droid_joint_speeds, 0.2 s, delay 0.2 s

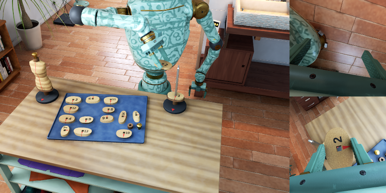R joints 133 50 -111 124 -106 59 22, 481 -121 1158, 49 41 -77, 65 -76 0, 54. L joints 8 38 -103 55 -18 -22 100, 12 359 462, 0 0 -100, 47 88 0, 110. Torso joints 336. Base. Camera 1489 -498 1862, -73 21 -65, 27 96 0

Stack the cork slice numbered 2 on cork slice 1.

[-0.21, -0.33, 0.12, -0.13, 0.10, -0.15, -0.18, 0.57, 0.01, 0.01, -0.01, 0.02, 0.02, -0.02, -0.01, 0.00, -0.001, 0.000, 0.000, 0.00]
